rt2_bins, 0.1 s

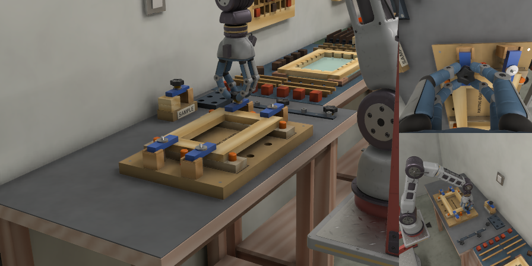R 764 -113 75, 0 1 -100, -100 0 0, 16, tips 19 -16 146, 18 16 147, -18 17 147, -18 -16 147. Base. Camera -60 1215 531, 55 -77 -34, -82 -57 -5

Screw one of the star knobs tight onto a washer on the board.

0 128 128 128 128 128 156 222 128 128 128 128 128 128 128 128 128 128 128 128 128 128 128
